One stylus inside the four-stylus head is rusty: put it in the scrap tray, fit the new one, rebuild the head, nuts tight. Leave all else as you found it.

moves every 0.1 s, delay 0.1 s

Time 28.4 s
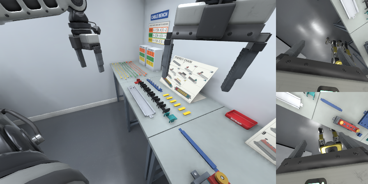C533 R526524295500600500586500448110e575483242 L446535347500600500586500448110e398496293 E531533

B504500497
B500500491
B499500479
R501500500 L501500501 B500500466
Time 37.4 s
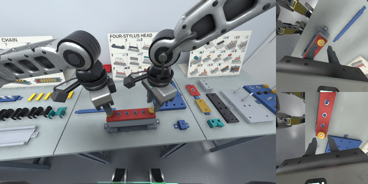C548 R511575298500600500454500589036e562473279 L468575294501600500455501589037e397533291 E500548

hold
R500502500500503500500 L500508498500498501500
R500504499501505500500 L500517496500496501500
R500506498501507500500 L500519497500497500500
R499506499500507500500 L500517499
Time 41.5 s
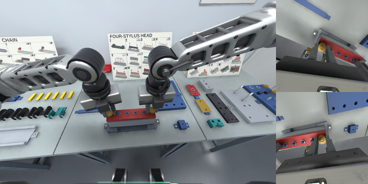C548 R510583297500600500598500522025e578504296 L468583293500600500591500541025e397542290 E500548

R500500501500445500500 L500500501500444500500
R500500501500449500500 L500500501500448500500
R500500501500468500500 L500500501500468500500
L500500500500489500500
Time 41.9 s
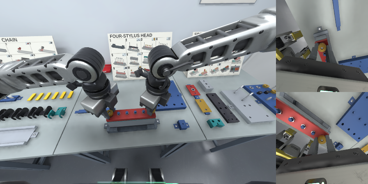C548 R510583297500600500555500584025e579507296 L468583293500600500537500593025e397539290 E500548

R500500501501498500500
hold
L500500501500500500500
R500500501500501500510 L500500501500500500510
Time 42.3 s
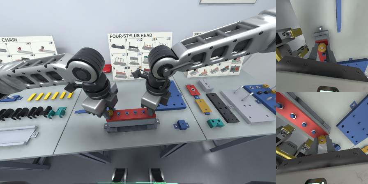C548 R510583297500600500551500586025e580507296 L468583293500600500534500594025e397540290 E500548

R500500501500501500508e499496499 L500500501500500500508
L500500500
hold
R500500499500504500500 L500500499500504500500
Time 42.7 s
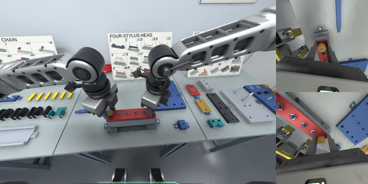C548 R510583297500600500551500586035e579506296 L468583293500600500533500594033e397540290 E500548

R500500499500523500500 L500500500500523500500
R500500500500543500500 L500500500500544500500e499496500
R500500500500553500500 L500500500500553500500
R500500500500555500500e497491498 L500500500500555500500
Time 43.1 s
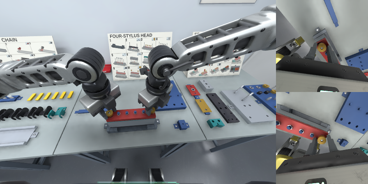C548 R510583297500600500583500556033e579506296 L468583293500600500571500571033e397539290 E500548

R500500500500555500500 L500500500500555500500
R500500500500555500500 L500500500500555500500
R500500500500556500500e497491498 L500500500500556500500
R500500500500556500500 L500500500500556500500
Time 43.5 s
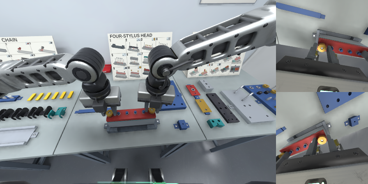C548 R510583297500600500597500476033e578502295 L468583293500600500600500495033e397539290 E500548

R500500500501555500500 L500500500500555500500
R500500500501555500500e496490497 L500500500500555500500
R500500500500555500500 L500500500500555500500
R500500500500555501500e495489496 L500500500500555500500e500496501
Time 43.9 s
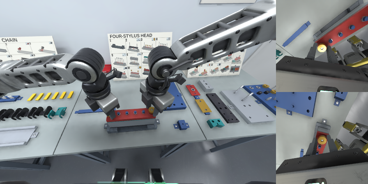C548 R510583297500600500547500412033e576498294 L468583293500600500563500423033e397538290 E500548

R500500500500555501500 L500500500500555500500
R500500500500555500500 L500500500500555500500
R500500500500555500500e492488496 L500500500500555500500
R500499500500555500500 L500500500500555500500
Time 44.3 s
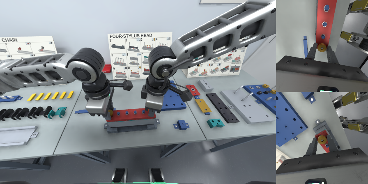C548 R510583297500600500466500406033e574494293 L468583293500600499485500401033e396537290 E500548

R500499499500555500500 L500500500501556500500
R500500500500555500500 L500500500501556500500
R500500500500556500500e489485493 L500500500500555500500
R500500500500556500500 L500500500500555500500
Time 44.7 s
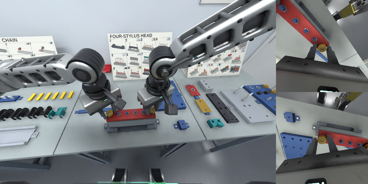C548 R510583297500600500408500462033e571489291 L468583293500600500416500445033e396537290 E500548

R500500500500555500500 L500500500500555500500
R500500500500555500500 L500500500500555500500e499497500
R500500500500555500500 L500500500500555500500
R500500500500555500500e482483488 L500500500500555500500
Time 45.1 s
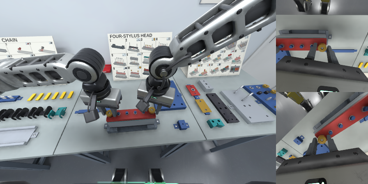C548 R510583297500600500410500543033e565482287 L468583293500600500403500525033e396537290 E500548

R500500500500555500500 L500500500500555500500
R500500500500551500500 L500500500500552500500
R500500500500532500500 L500500500500532500500
L500500500500511500500
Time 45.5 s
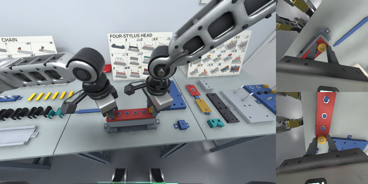C548 R510583297500600500465500594033e557475282 L468583293500600500448500585033e397536290 E500548

hold
R500500500500500500467 L500500500500500500467
hold
hold
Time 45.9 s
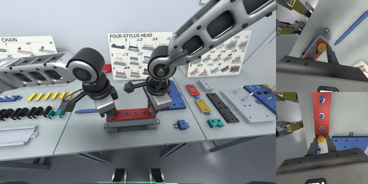C548 R510583297500600500469500595025e556474281 L468583293500600500451500587033e397536290 E500548

hold
hold
hold
hold
hold
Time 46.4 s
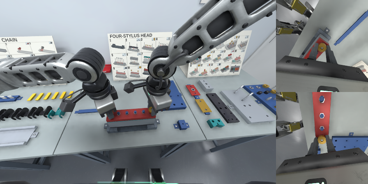C548 R510583297500600500469500595025e556474281 L468583293500600500451500587026e397536290 E500548

R500500500500496500500 L500500500500496500500
R500500500500476500500 L500500500500477500500
R500500500500456500500 L500500500500456500500e499497500
R500499500500447500500 L500500500500447500500
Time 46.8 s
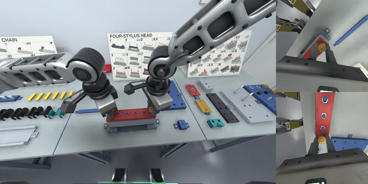C548 R510583297500600500455500589025e558475282 L468583293500600500439500579025e397536290 E500548

R500499500500445500500 L500500500500445500500
R500500500500445500500 L500500500500445500500
R500500500500445500500 L500500500500445500500
R500500500500445499500 L500500500500444500500
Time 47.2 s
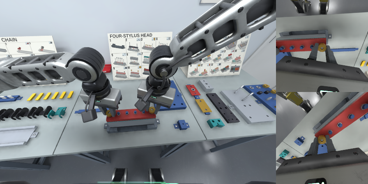C548 R510583297500600500404500528025e566482287 L468583293500600500400500510025e397536290 E500548

R500500500500445499500 L500500500500444500500
R500500500500445500500e509512506 L500500500500445500500
R500500500500445500500 L500500500500445500500
R500500500500445500500 L500500500500445500500e500498500
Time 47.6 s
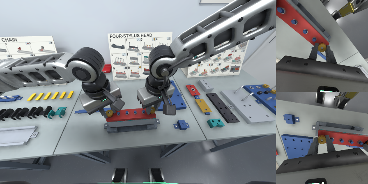C548 R510583297500600500414500448025e571489291 L468583293500600500426500432025e396537290 E500548

R500500500500445500500 L500500500500445500500
R500500500500444500500 L501500500500444500500
R500500500500444500500e505509503 L501500500500444500500
R501499500500445500500 L501500500500445500500
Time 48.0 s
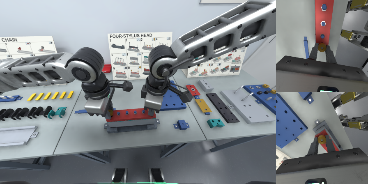C548 R510583297500600500481500402025e575495293 L468583293500600500501500400025e396537290 E500548

R500500500500445500500 L500500501500445500500
R500500500500445500500 L500500501500445500500
R500500501500445500500e503508503 L500500501500445500500
R500500501500445500500 L500500501500444500500
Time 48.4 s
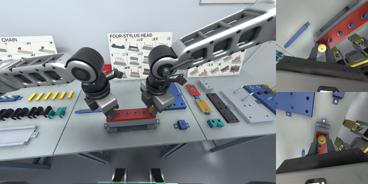C548 R510583297500600500560500420025e577500295 L468583293500600500574500433025e396538290 E500548

R500500501500445500500 L500500501500444500500
R500500501500445500500e502506501 L500500501500445500500e500498500
R500500501500444500500 L500500501500445500500
R500500501501444500500 L500500501500445500500
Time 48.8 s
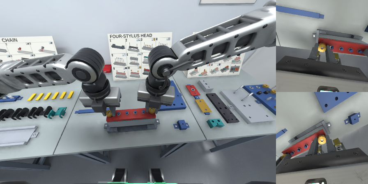C548 R510583297500600500600500491025e578503295 L468583293500600500599500510025e397538290 E500548

R500500501501445500500 L500500501500445500500
R500500501500445500500e501505501 L500500501500444500500
R500500501500449500500 L500500501500448500500
R500500501500468500500 L500500501500468500500
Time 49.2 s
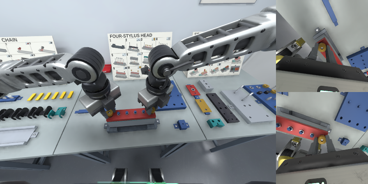C548 R510583297500600500573500568025e579506296 L468583293500600500559500581025e397539290 E500548

R500500501500488500500 L500500501500489500500
L500500500500498500500
hold
hold
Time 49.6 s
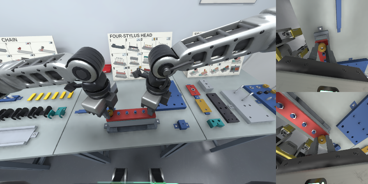C548 R510583297500600500551500586025e580507296 L468582293500600500533500594025e397539290 E500548

R500500501500501500510 L500500501500500500510
R500500501500501500508 L500500501500500500508
R500500500
R500500499500500500500
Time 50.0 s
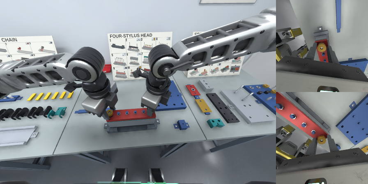C548 R510583297500600500551500586034e580507296 L468582293500600500533500594033e397539290 E500548

R500500499500504500500 L500500499500504500500
R500500500500523500500 L500500499500524500500
R500500500500544500500e497493499 L500500500500544500500
R500500500500553500500 L500500500500553500500
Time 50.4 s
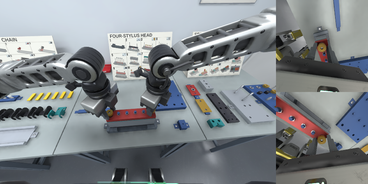C548 R510583297500600500563500577033e580507296 L468582293500600500547500588033e397539290 E500548

R500500499500555500500 L499500500500555500500
R500500500500555500500e497492498 L500500500500556500500e499496500
R500500500500555500500 L500500500500555500500
R500500500500555500500 L500500500500555500500
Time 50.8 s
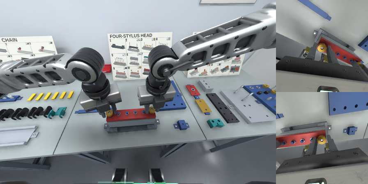C548 R510583297500600500600500507033e578504295 L468583293500600500597500526033e397538290 E500548

R500500500500555500500e497491498 L500500500500555500500
R500500500500556500500 L500500500500555500500
R500500500501556500500e496489497 L500500500500555501500
R500500500501555500500 L500500500500555501500
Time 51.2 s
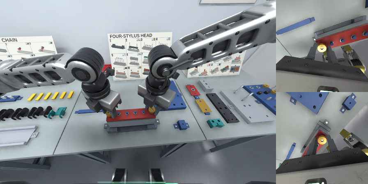C548 R510583297500600500572500430033e577500295 L468583293501600500584500446033e396538290 E500548

R500499500500555501500e496489496 L500499500500555500500
R500500500500555501500 L500500500500556500500
R500500500500555500500 L500500500500556500500
R500500499500555500500e493487495 L500500500500555500500
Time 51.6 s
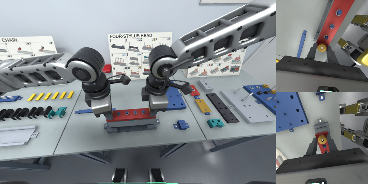C548 R510583297500600500497500400033e575496293 L468583293500600500516500401033e397538290 E500548

R500500500500555500500 L500500500500555500500
R499500500500555500500 L500500500500555500500e498497500
R500500500500555500500 L500500500500555500500
R500500500500555500500 L500500500500555500500
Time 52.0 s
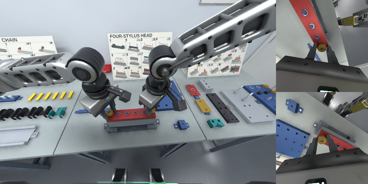C548 R510583297500600500424500435033e572490291 L468583293500600500438500422033e397537290 E500548

R500499500500555500500e489484492 L500500500500555500500
R500500500500555500500 L500500500500555500500
R500500500500555500500 L500500500500555500500
R500500500500555500500 L500500500500556500500
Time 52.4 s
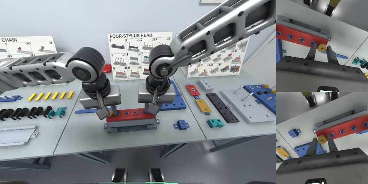C548 R510583297500600500401500513033e567484288 L468583293500600500400500493033e397537290 E500548

R500500500500555500500 L500500500500556500500e499496500
R500500500500555500500 L500500500500555500500
R500500500500552500500 L500500500500551500500
R500499500500532500500 L500500500500532500500
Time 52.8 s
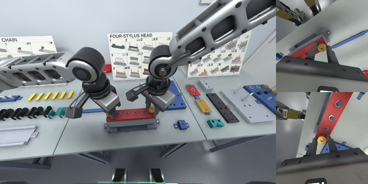C548 R510583297500600500443500582033e561478284 L468583293500600500428500570033e397536291 E500548

R500499500500511500500
L500500500500502500500
R500501500500500500467 L500500500500500500467
hold
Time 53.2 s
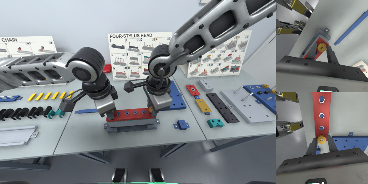C548 R510583297500600500469500595033e558475282 L468583293500600500451500587033e397536290 E500548

hold
hold
R500500500500495500500 L500500500500496500500
R500500500500476500500 L500500500500477500500
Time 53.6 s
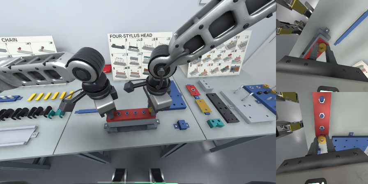C548 R510583297500600500469500595025e558475282 L468583293500600500451500587025e397536291 E500548

R500500500500456500500 L500500500500456499500
R500500500500447500500 L500500500500447499500
R500500500500445500500 L500500500500445500500
R500500500500445500500 L500500500500445500500e499499500
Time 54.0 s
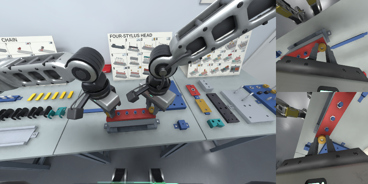C548 R510583297500600500424500565025e563480286 L468583293500600500413500549025e396536290 E500548

R500500500500445500500 L500500500500445500500
R500500500500445500500 L500500500500444500500
R500500500500445500500e508512506 L500500500500444500500
R500500500500445500500 L500500500500445500500
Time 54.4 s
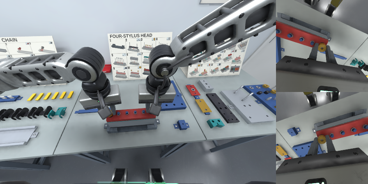C548 R510583297500600500401500487025e570487290 L468583293500600500405500468025e397537290 E500548

R500500500500445500500 L500500500500445500500
R500500500500445500500 L500500500500445500500e500498500
R500500500500445500500 L500500500500445500500
R500500500500445500500e505510504 L500500500500444500500
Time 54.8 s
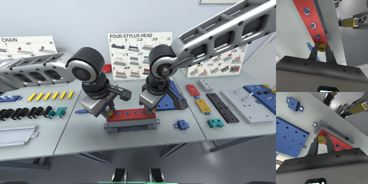C548 R510583297500600500443500418025e573493292 L468583293500600500460500408025e397537290 E500548

R500500500500445500500 L500500500500444500500
R501500500500444500500 L500500500500445500500
R501500500500444500500e504508502 L500500500500445500500
R500500500500445500500 L500500500500445500500
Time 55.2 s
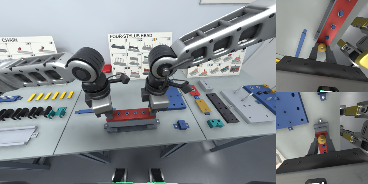C548 R510583297500600500523500403025e576498294 L468583293500600500541500409025e397537290 E500548

R500500500500445500500 L500500501500445500500
R500500500500445500500 L500500501500445500500
R500500500500445500500e503508502 L500500501500444500500
R500500501500445500500 L500500501500444500500e500499500
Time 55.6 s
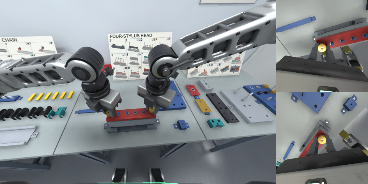C548 R510583297500600500587500451025e578502295 L468583293500600500595500469025e397538290 E500548

R500500501500445500500 L500500501500445500500
R500500501500445500500 L500500501500445500500
R500500501500444500500e502506501 L500500501500445500500
R500500500500444500500 L500500501500444500500
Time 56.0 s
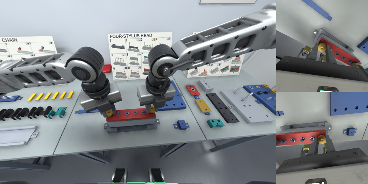C548 R510582297500600500595500532025e579505296 L468582293500600500587500550025e397538290 E500548

R500500500500449500500 L500500500500448500500
R500500500500468500500 L500500500500468500500
L500500500500489500500
R500500500500498500500
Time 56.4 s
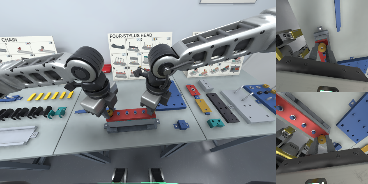C548 R510582297500600500553500585025e580508296 L468582293500600500535500594025e397539290 E500548

hold
hold
R500500500500500500510 L500500500500500500510
R500500500500500500508 L500500500500500500508
hold
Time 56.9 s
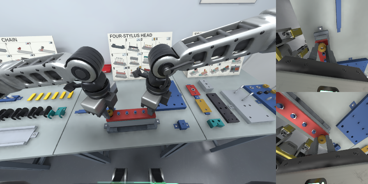C548 R510582297500600500551500586025e580508296 L468582293500600500534500594030e397539290 E500548

hold
R500500500500504500500 L500500500500504500500e499496500
R500500500500523500500e498494499 L500500500500523500500
R500500500500544500500 L500500500500544500500
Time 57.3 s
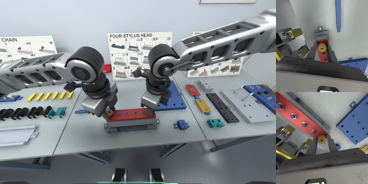C548 R510582297500600500553500585033e580508296 L468582293500600500536500593033e397539290 E500548

R500500500500554500500 L500500500500553500500
R500500500500555500500e497492498 L500500501500555500500
R500500500500555500500 L500500500500555500500
R499500500500555500500 L500500500500555500500
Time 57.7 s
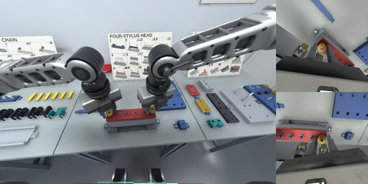C548 R510582297500600500596500527033e579504296 L468582293500600500589500545033e397538290 E500548

R500500500500555500500e497491498 L500500500500555500500
R500500500500555500500 L500500500500555500500
R500500500500555500500 L500500500500556500500
R500500500501555500500e496490497 L500500500500556500500e500496501
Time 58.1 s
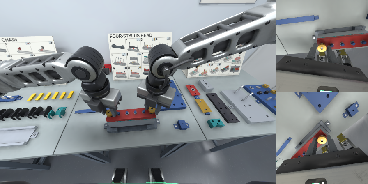C548 R510582297500600500585500447033e577501295 L468582293500600500594500465033e397538290 E500548

R500500500501555500500 L500500500500555500500
R500500500500555500500 L500500500501555500500
R500500500500556501500e496489496 L500500500500555500500
R500500500500556501500 L500500500500555501500
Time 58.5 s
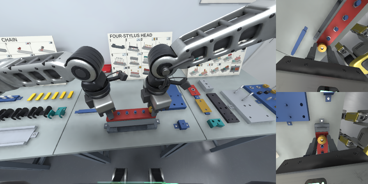C548 R510582297501600500518500402033e576497294 L468582293500600500536500407033e397537290 E500548

R500500500500555500500 L500500500500555500500
R500500500500555500500e492487496 L500500500500555500500
R500500500500555500500 L499500500500555500500
R500500500500555500500 L500500499500556500500
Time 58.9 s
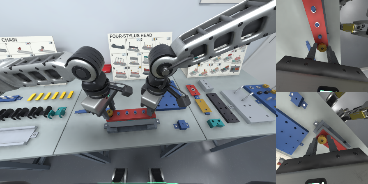C548 R510583297500600500439500421033e573492292 L468582293500600500456500410033e397537290 E500548

R500500500500555500500 L500500500500556500500
R500500500500555500500e489485492 L500500500501555500500e500496500
R500500500500555500500 L500500500501555500500
R500499500500555500500 L500500500500555500500
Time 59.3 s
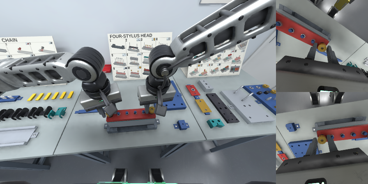C548 R510583297500600500400500492033e569486289 L468582293500600500404500473033e396536290 E500548

R500499500500555500500 L500499500500555500500
R500500500500555500500 L500500500500555500500
R500500500500555500500 L500500500500555500500
R500500500500551500500 L500500500500551500500
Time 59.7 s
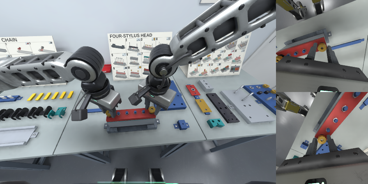C548 R510582297500600500427500569033e564480286 L468582293500600500415500553033e396536290 E500548

R500500500500532500500 L500500500500532500500
R500500500500511500500 L500500500500512500500
hold
R500500500500500500467 L500500500500500500467
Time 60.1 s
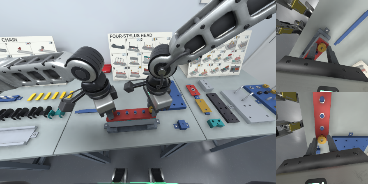C548 R510582297500600500469500595033e559476283 L468582293500600500451500587033e397536290 E500548

L500500500
hold
hold
R500500500500496500500 L500500500500496500500
